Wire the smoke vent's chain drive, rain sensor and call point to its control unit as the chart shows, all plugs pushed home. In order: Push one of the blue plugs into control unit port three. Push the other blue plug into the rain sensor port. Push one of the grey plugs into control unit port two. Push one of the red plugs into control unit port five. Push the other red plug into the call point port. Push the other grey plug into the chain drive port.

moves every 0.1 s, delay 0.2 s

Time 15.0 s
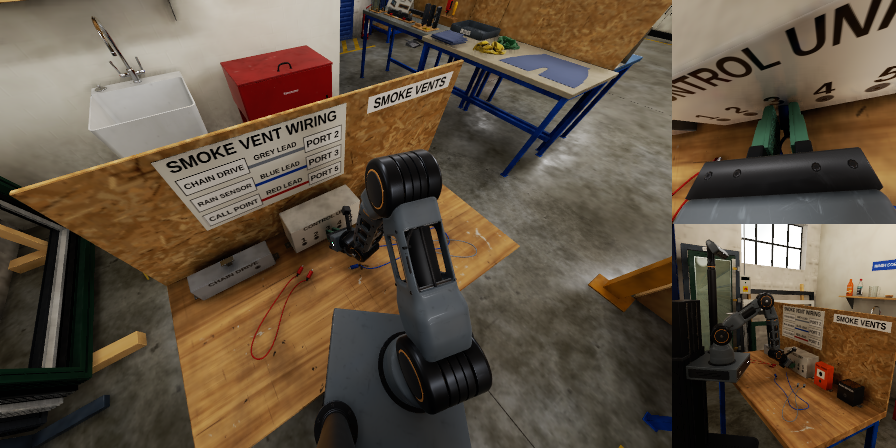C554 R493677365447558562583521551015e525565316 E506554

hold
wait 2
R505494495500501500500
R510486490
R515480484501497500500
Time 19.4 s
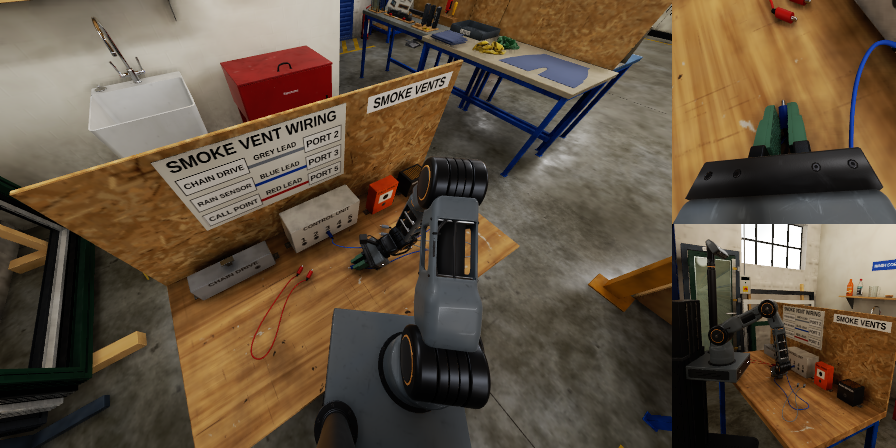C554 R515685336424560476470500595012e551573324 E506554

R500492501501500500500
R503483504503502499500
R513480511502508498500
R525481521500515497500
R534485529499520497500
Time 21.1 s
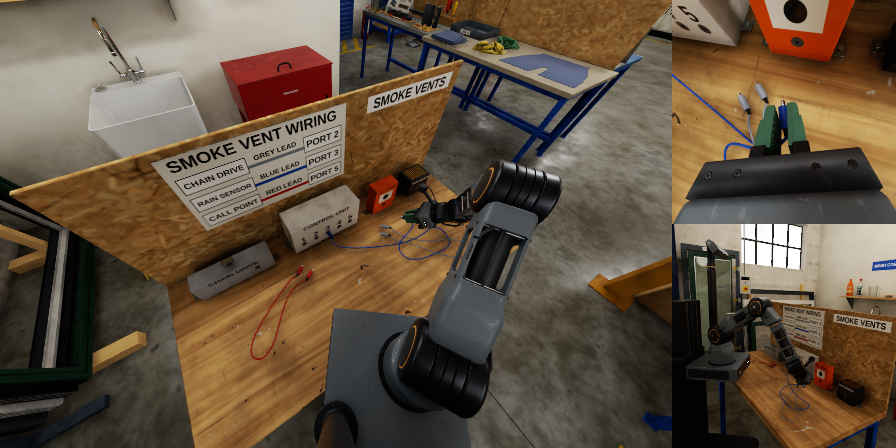C554 R566673381439569540558504582012e574571316 E506554

R539504545504516502500
R533506543505513501500
R525506539505511501500
R513506532505507500500
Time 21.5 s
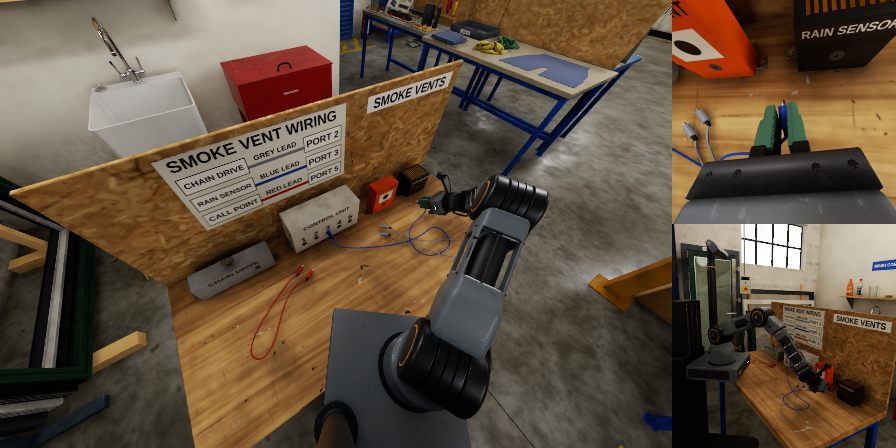C554 R587674403452565558579504561012e580584320 E506554

R504506524504503499500
R500504514
R499502505501500500500
hold
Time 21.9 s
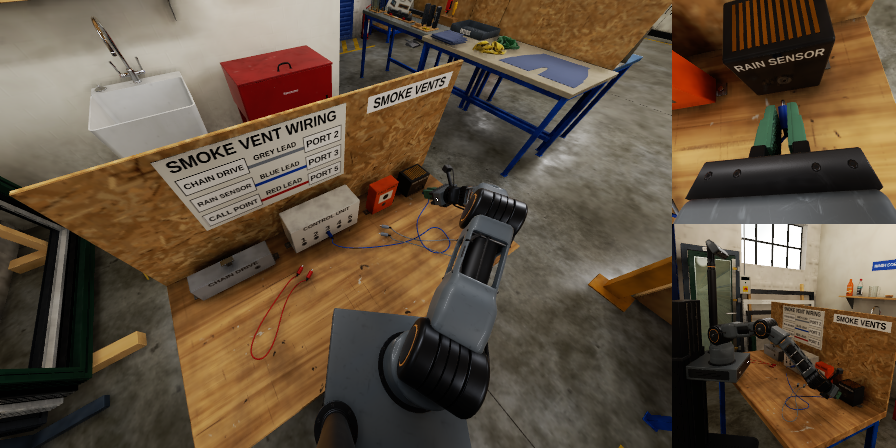C554 R594676416458561567585501552012e581596323 E506554

hold
hold
R496501504
R494501508
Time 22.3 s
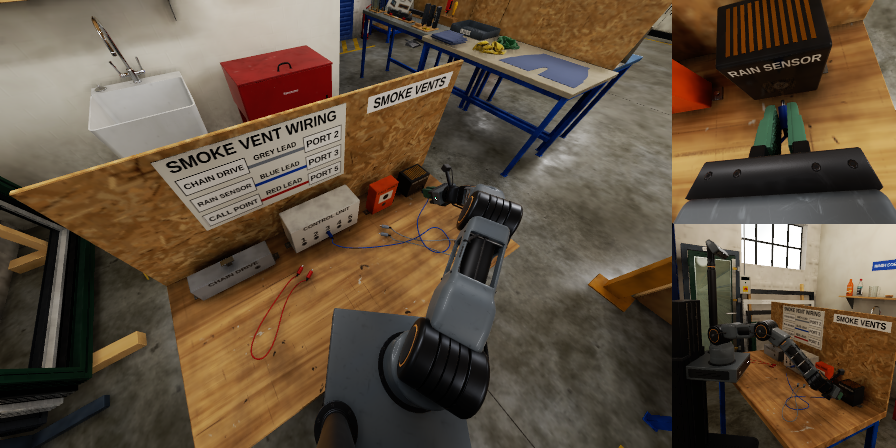C554 R594677418459560568585500552012e581598324 E506554

R494501510
R494501509
R495500507
R496499507
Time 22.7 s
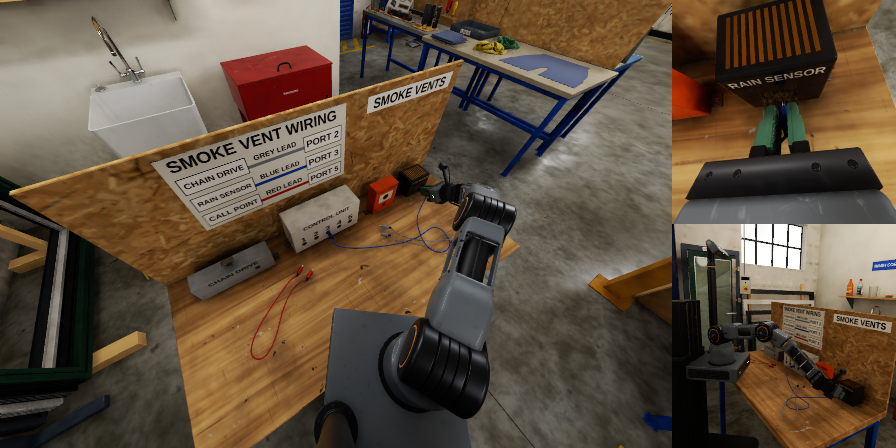C554 R592677422458560568585500552012e580600325 E506554

R494500510
R492500513501500500500
R493500512
hold
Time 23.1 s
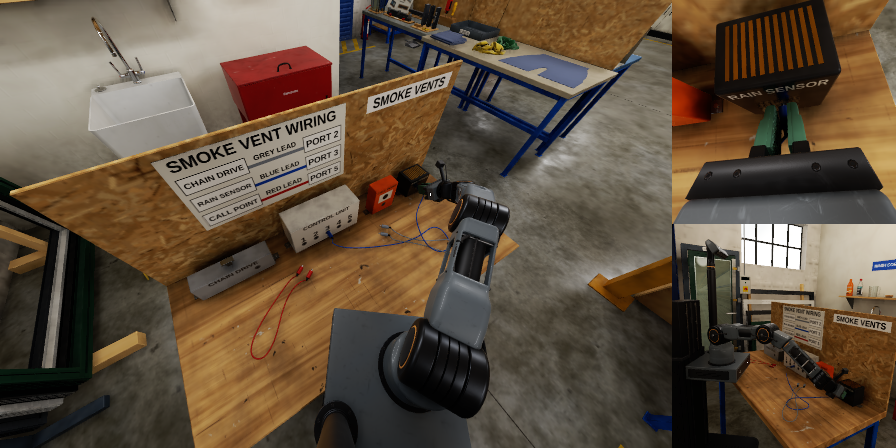C554 R590678425458561567585500552012e579602327 E506554

R497499504
R499499501
R499499500
hold
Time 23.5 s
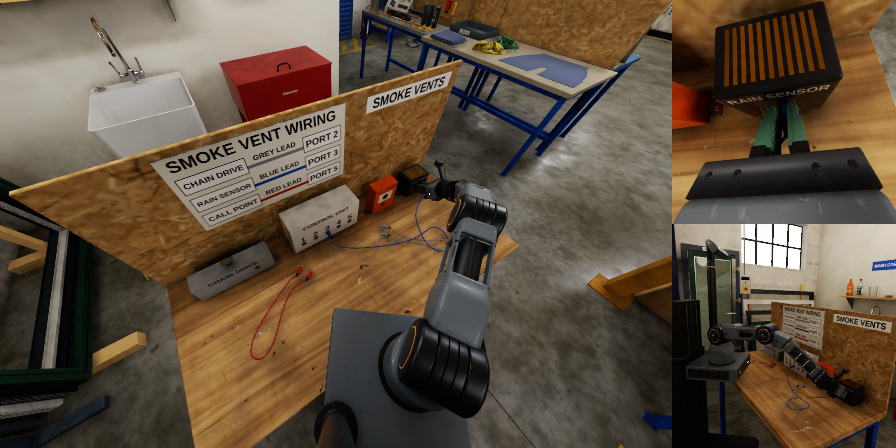C554 R590678425459561568585500552011e578603327 E506554

R500499500
hold
R499500500500499500519
hold
hold
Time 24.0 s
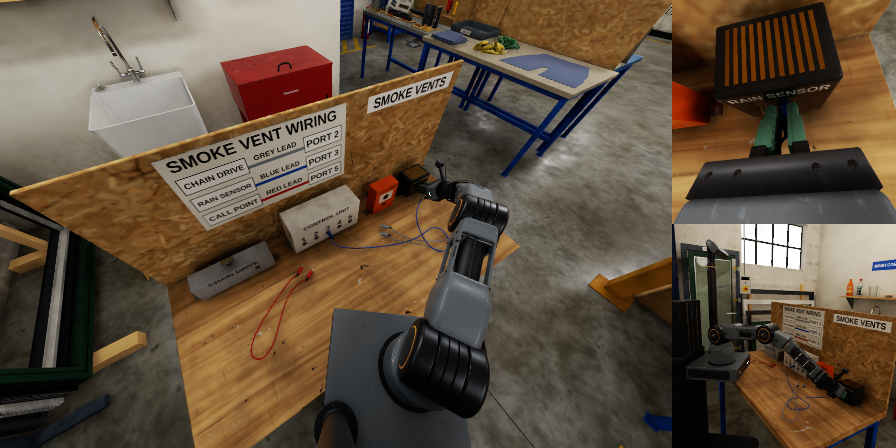C554 R590678425459561568585500552011e578602326 E506554

hold
hold
R501499500
hold
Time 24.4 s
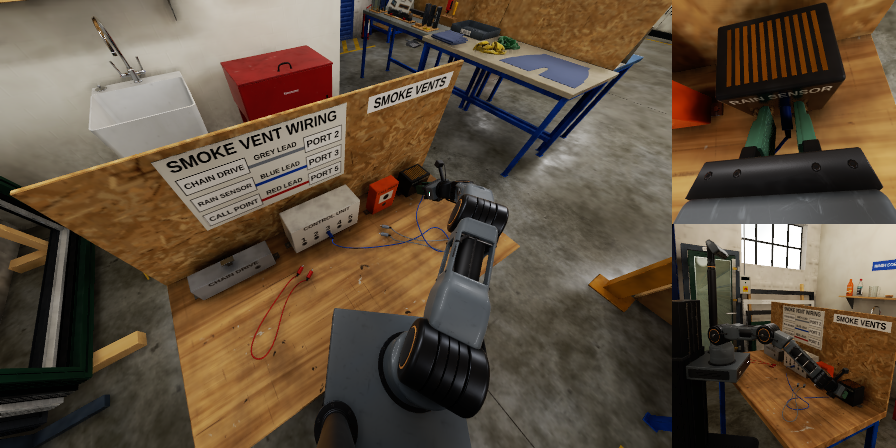C554 R590678425458561568585500553030e578603326 E506554

R500500500
hold
hold
R503493495500501501500
R506486487499501501500
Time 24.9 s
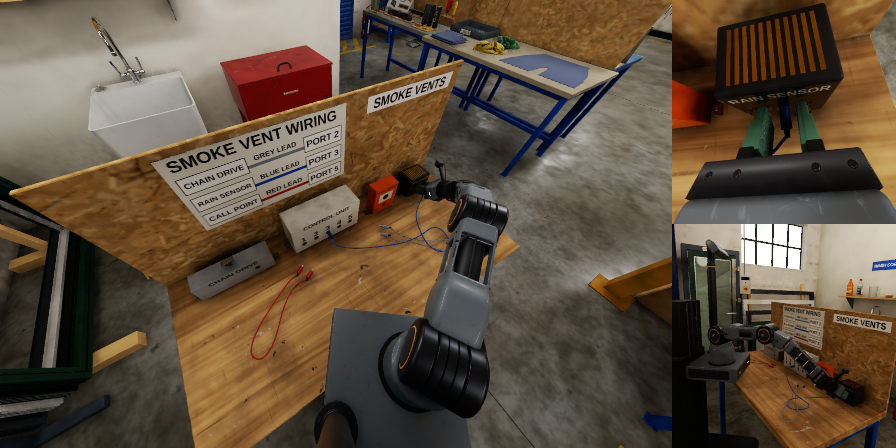C554 R590677425458561568585500553030e578603326 E506554

R502479477497498500500
R492477469497494500500
R477480462498487499500
R465486457499480499500
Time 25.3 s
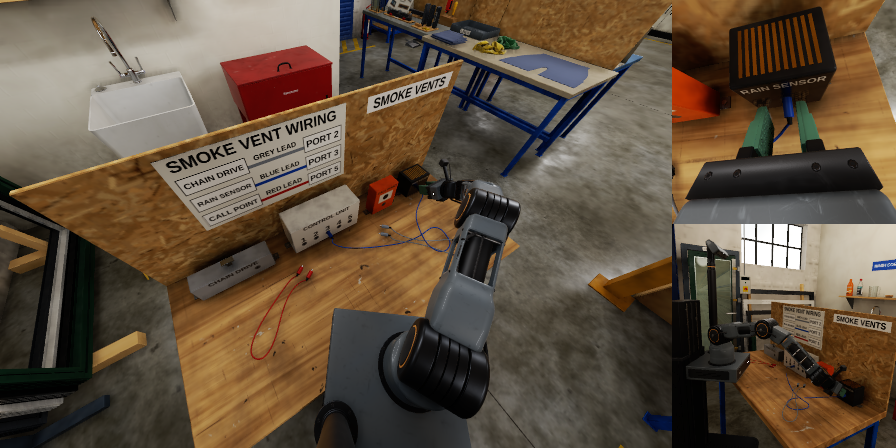C554 R591672419458562566585501553030e579594324 E506554

R457492458500476499500
R454497460501475500500
R453502461502474502500
R453506463503474503500
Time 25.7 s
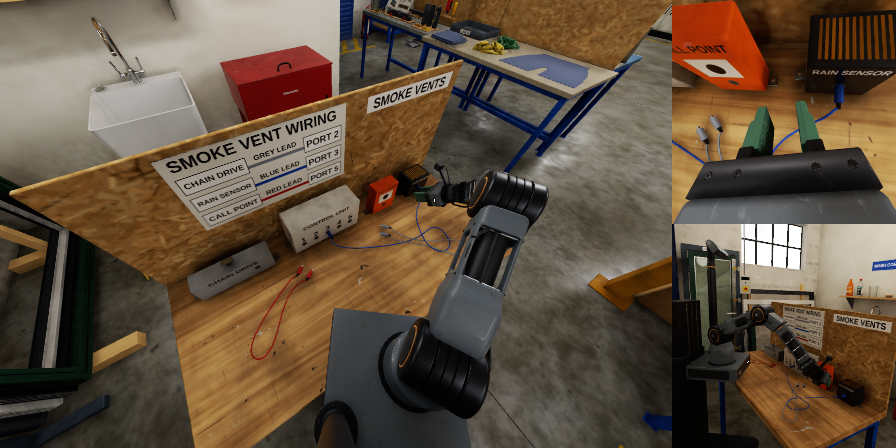C554 R578665402443563553568500573030e576578319 E506554

R458510468503477503500
R465514474502481504500
R475519482500486504500
R486519490499491503500
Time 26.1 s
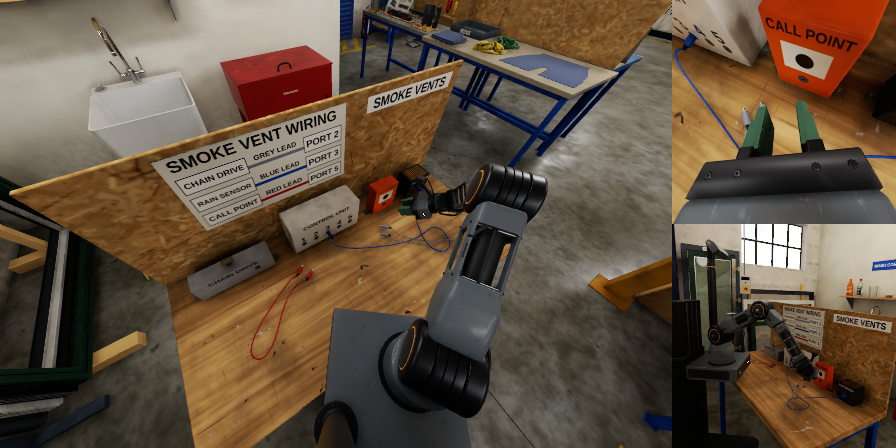C554 R560667388428560534542498591030e572574319 E506554

R493512495
R498505498
hold
hold
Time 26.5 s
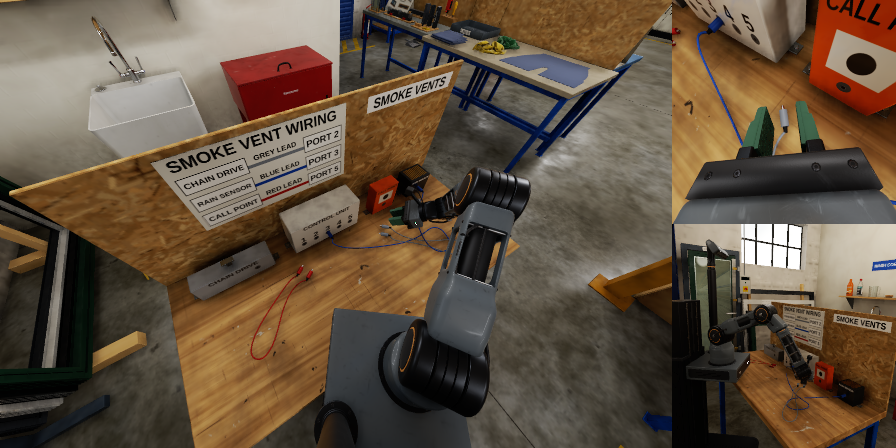C554 R551674381420556521525500597030e571579322 E506554

hold
R496508499500500500492
R493516498500499500500
R493521498499499500500
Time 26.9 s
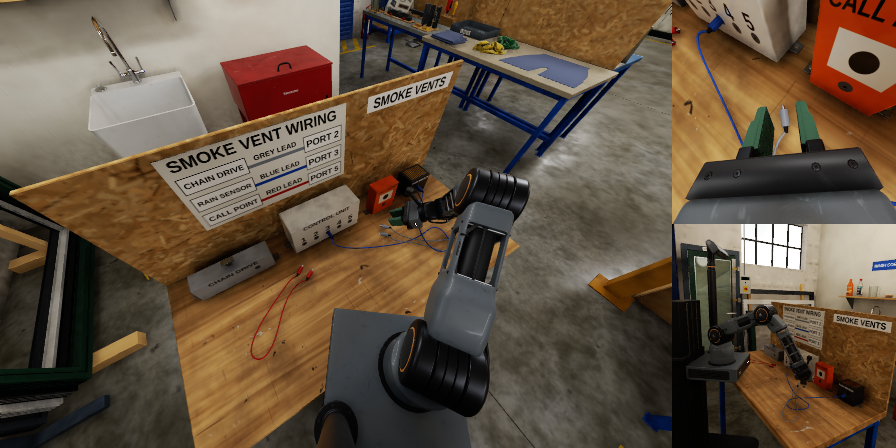C554 R551675381420556521525500597030e571579322 E506554

R495521499
R497516499
R499510499
R500505500
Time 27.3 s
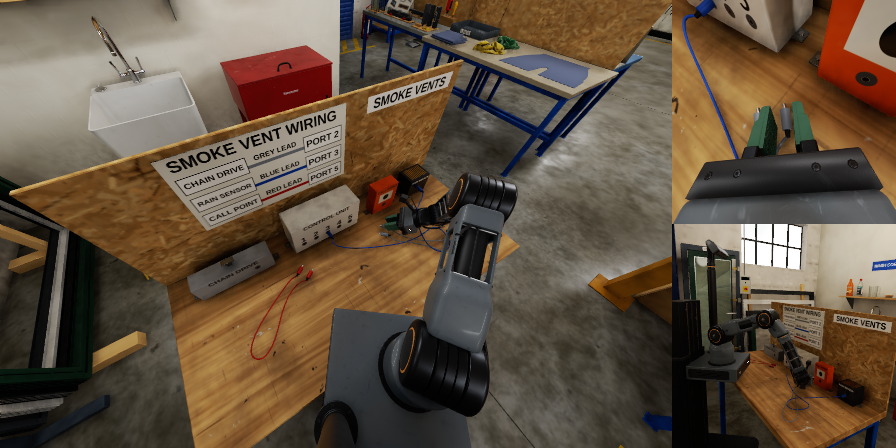C554 R548684380420556519523500597022e571585325 E506554

R500502500
hold
R500501500500500500478
hold
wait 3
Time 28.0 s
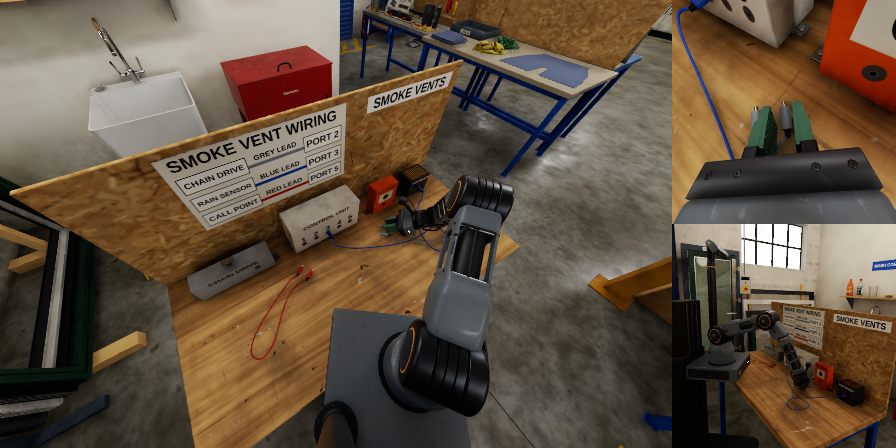C554 R548686380419556519524500597022e571587326 E506554

hold
hold
hold
R499492500501500499500
R498484498501500498500
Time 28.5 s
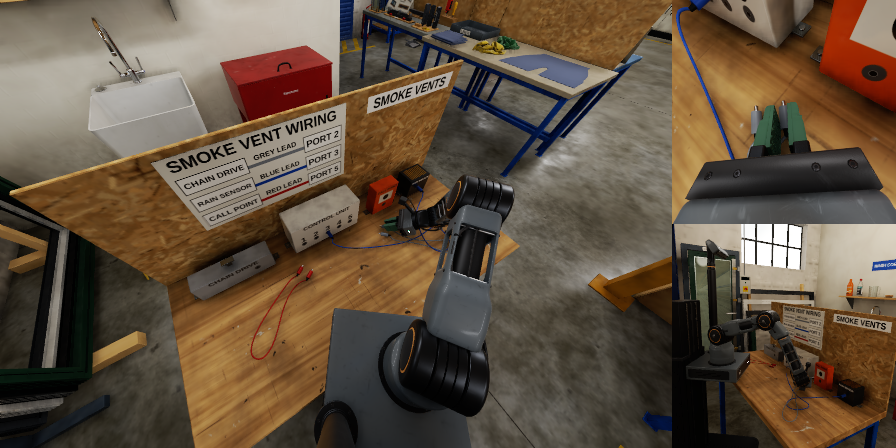C554 R548686380420556519524500597012e571587326 E506554

R492478492497501495500
R485477486492502491500
R481481481488505485500
R480488478486508481500
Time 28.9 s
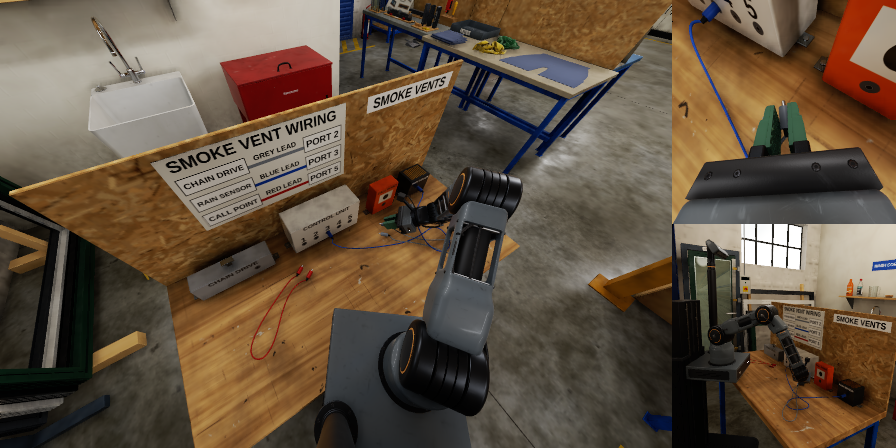C554 R545678377423561519525502597012e568580323 E506554

R482492476487510479500
R484495476490511478500
R486497477494513477500
R487498479498514478500
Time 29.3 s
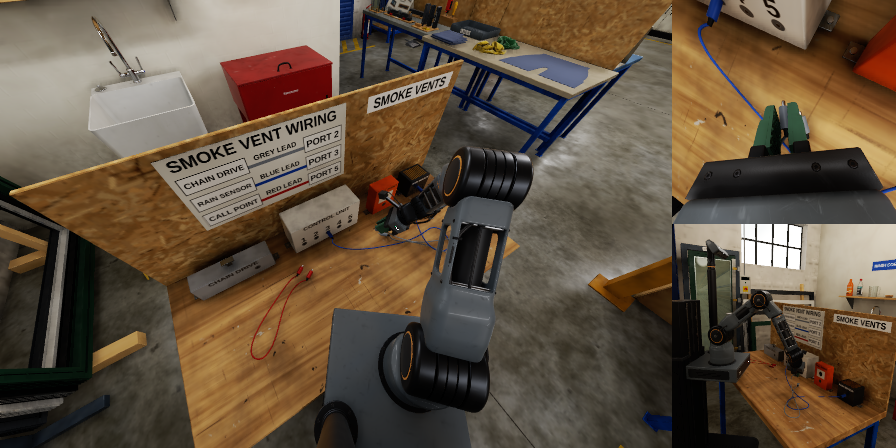C554 R538674369443581514537510592012e557562315 E506554

R487498482503514479500
R487499484507514481500
R487500489509512486500
R487500493510510490500
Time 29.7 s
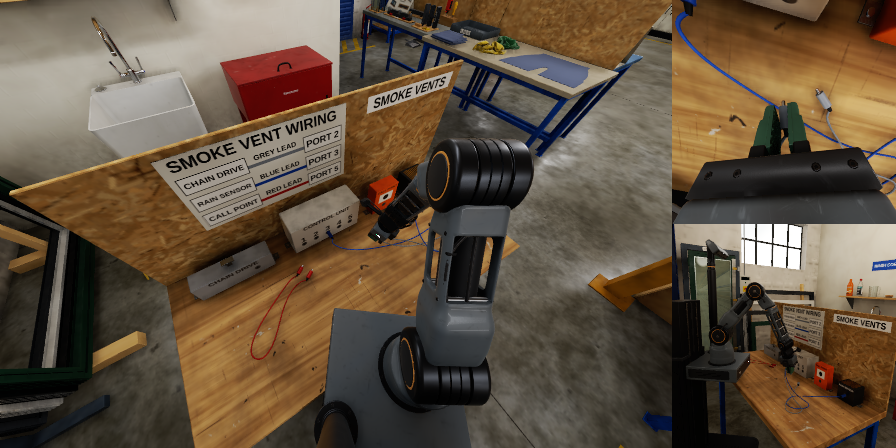C554 R532672359480596522559493581012e544552306 E506554

R487500494511508493500
R484500495512507496500
R478501496515506499500
R471502496518505503500
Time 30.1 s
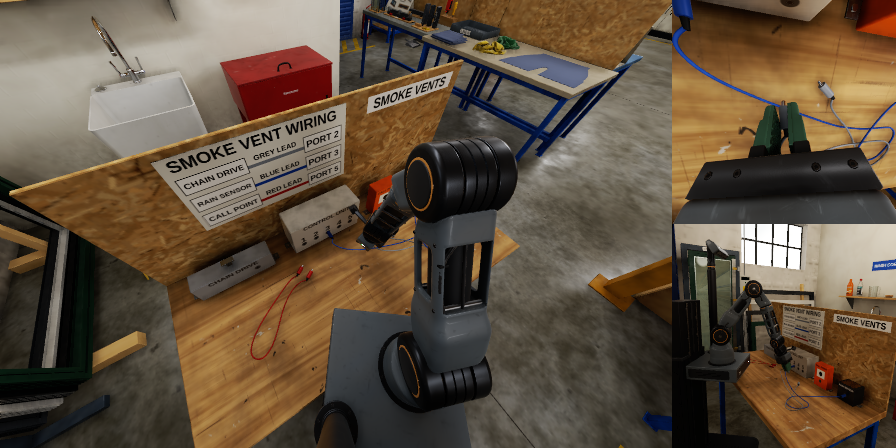C554 R526672355498592539567472569012e535549301 E506554

R463502495519504508500
R457503493518502512500
R455504492516499516500
R455506491514497519500
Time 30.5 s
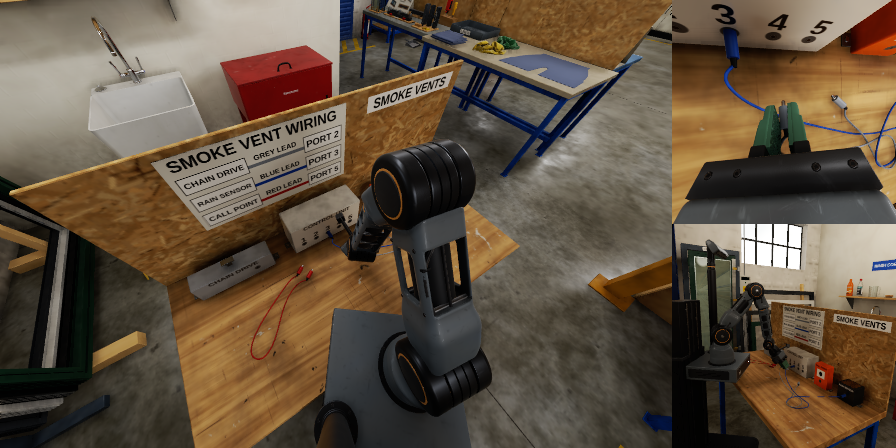C554 R512673353495578562574461555012e525551301 E506554

R458507493510497519500
R463508497507497517500
R472508504505498512500
R481507508503499508500
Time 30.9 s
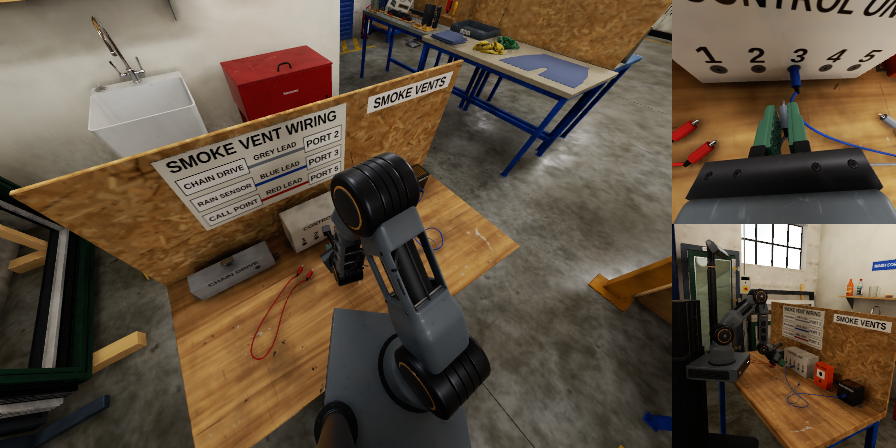C554 R492675349474561575581472551012e512559304 E506554

R490504506502499504500
R497501503
hold
hold
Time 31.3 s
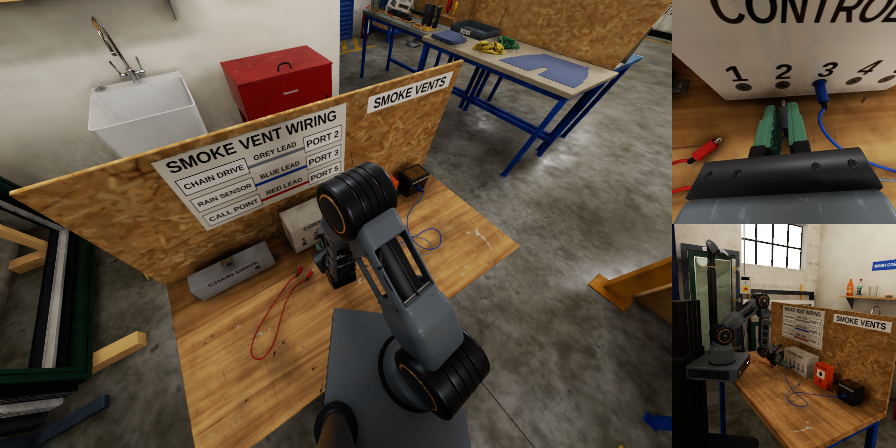C554 R485678351466555577583479552012e506566307 E506554

hold
R500498501500501500500
R499496503500501501500
R497495506500501501500
R496496508
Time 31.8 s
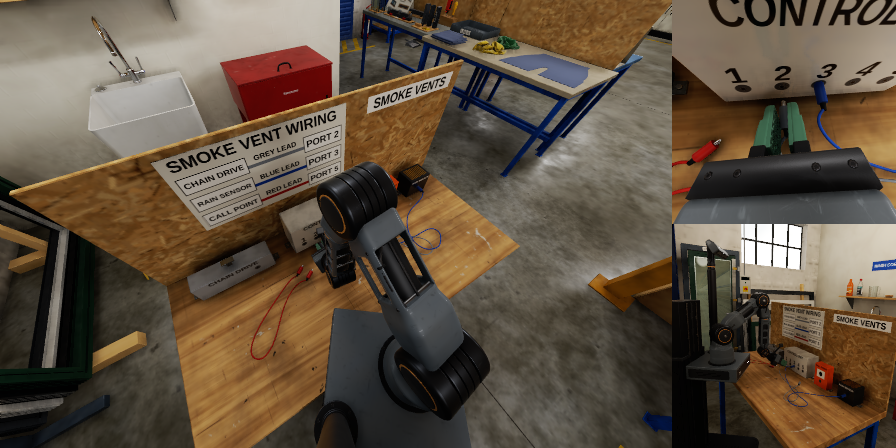C554 R485677352467555577583479551012e506565307 E506554

R496497507
R497499505
R497500505
R497500506
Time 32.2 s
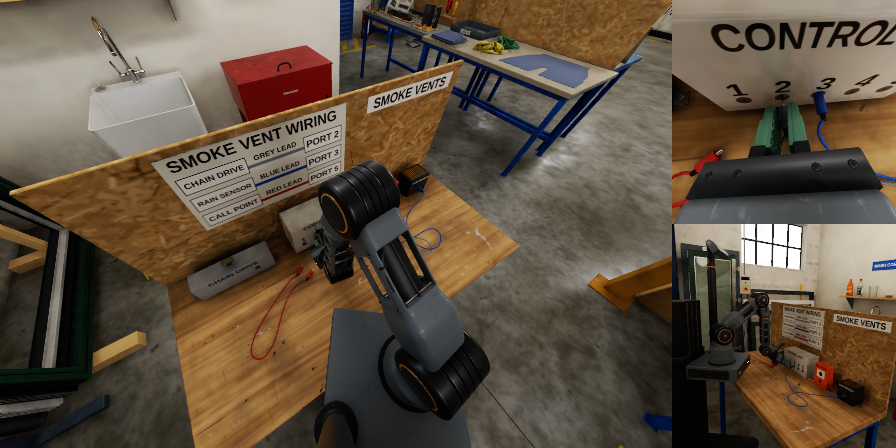C554 R483676355467555577584479551012e507564307 E506554

R496500506
R495499508
R494498510
R494498511502500501500
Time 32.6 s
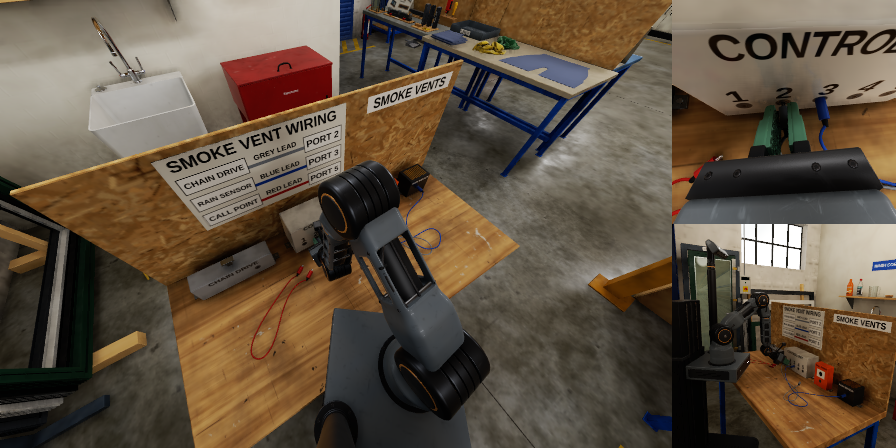C554 R482676357467556576584479551013e507565307 E506554

hold
hold
R498498503
R500498500
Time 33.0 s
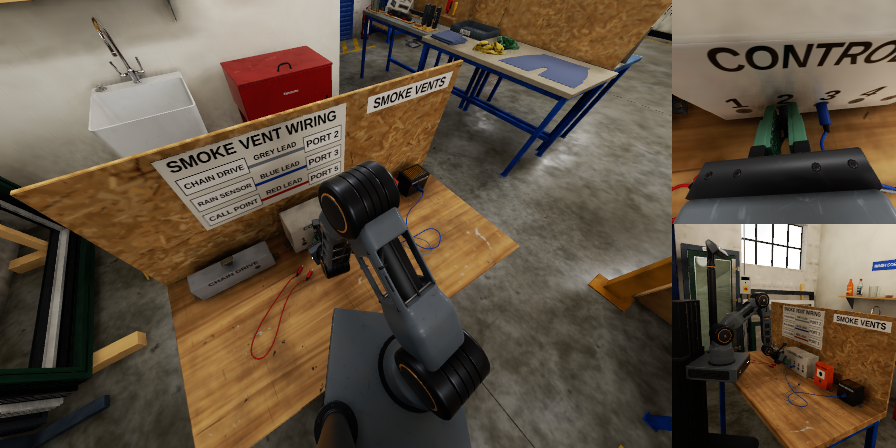C554 R481676358468556576584479551012e507565307 E506554

R501498500
R501498500
hold
hold
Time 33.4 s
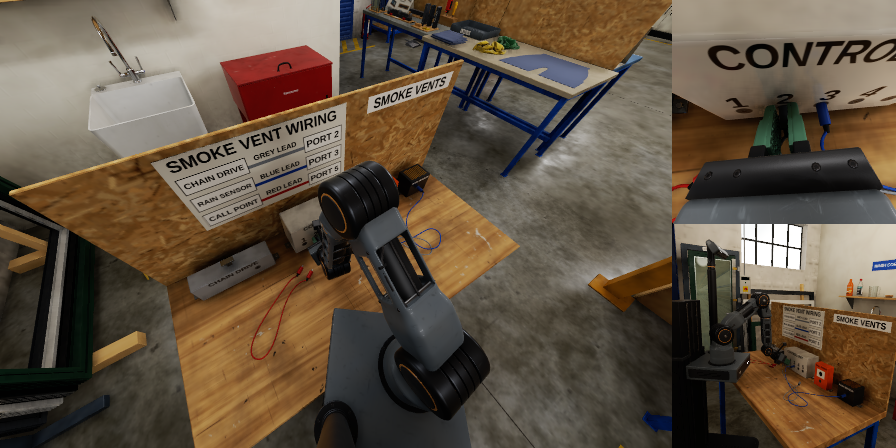C554 R481676358467555577584479551012e507565307 E506554

R500500500500500500500
hold
hold
hold
R500500500500500500518
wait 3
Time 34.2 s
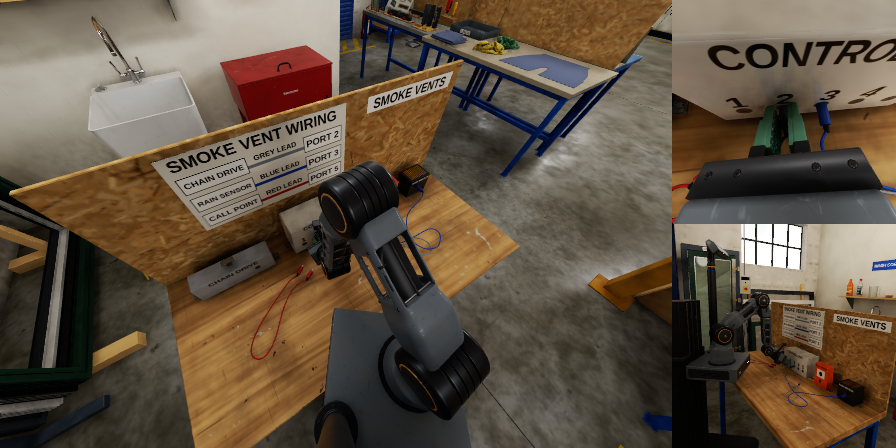C554 R481676358467555577584479551012e507565307 E506554

hold
hold
hold
hold
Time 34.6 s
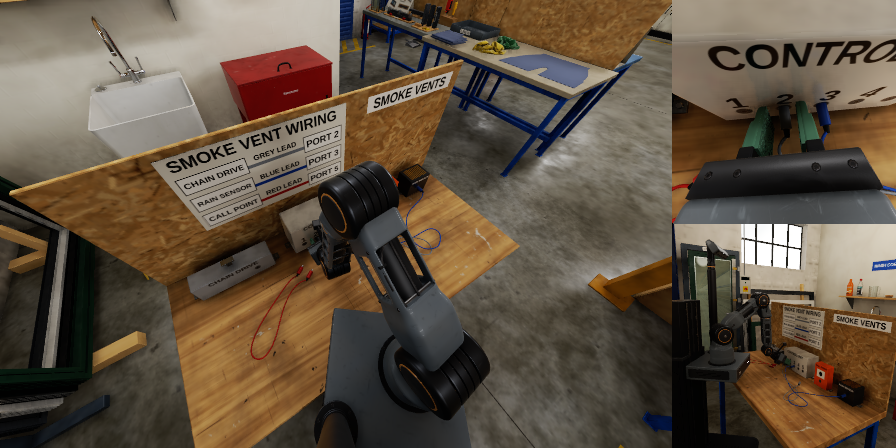C554 R481676358467555577584479551030e507565307 E506554

R503493494
R505486487
R504480479501503500500
R502478474501507501500
R497481471501512501500
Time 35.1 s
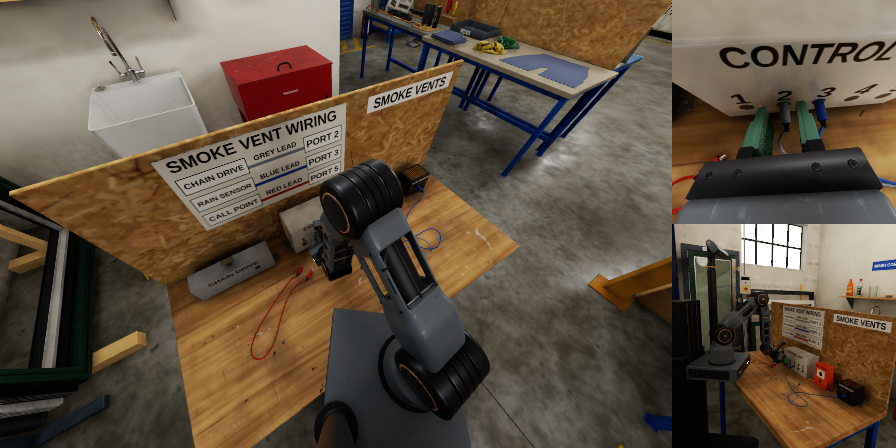C554 R482673355467555577584479551030e508562305 E506554

R494486472501518502500
R492492475501521503500
R491496478501522504500
R491500480500523505500
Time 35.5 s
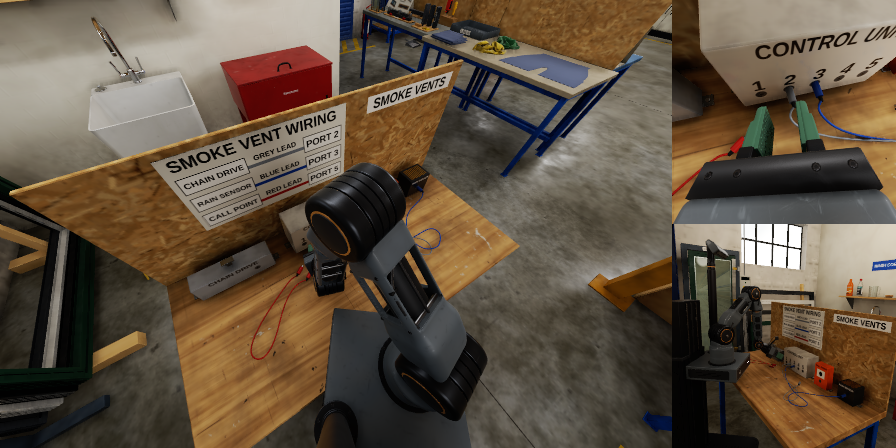C554 R482665343480553582592480535030e503555292 E506554

R491503481499524505500
R492506482498524506500
R493509483498524507500
R493511486498523506500
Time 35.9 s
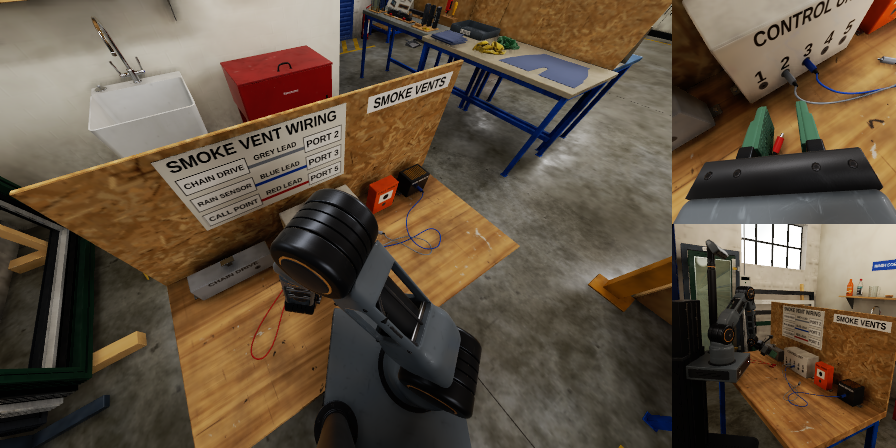C554 R478665334506552585599487501030e495556281 E506554

R494514489497520505500
R496516492497514503500
R498516495497509501500
R500510498498505500500
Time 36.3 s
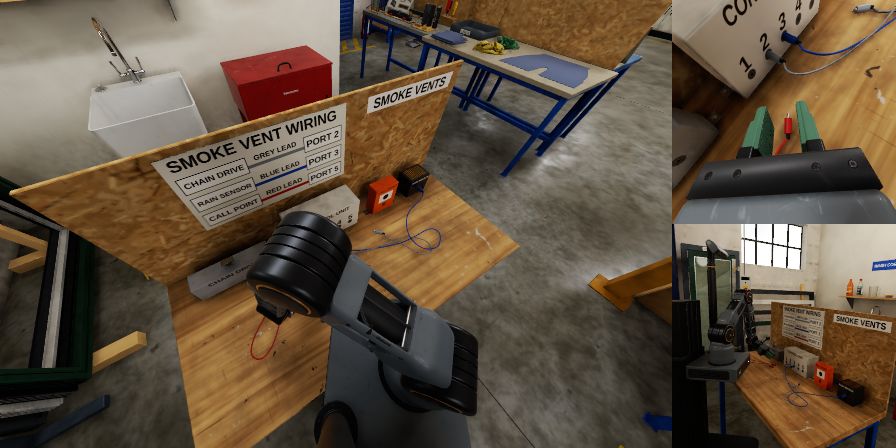C554 R475670327529556577595496468030e488561278 E506554

R500504500
hold
hold
hold
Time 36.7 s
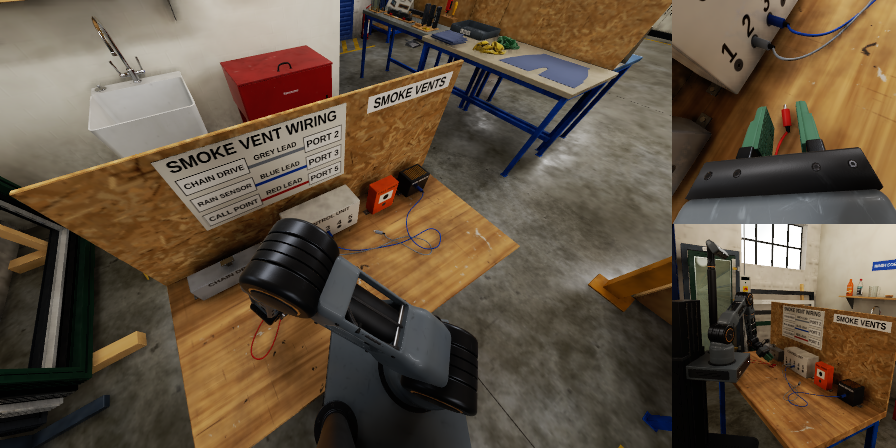C554 R475674326535559573591495460030e485565279 E506554

R502508503500500500492
R502516506
R502521506
R501522503499500500500
R501517501
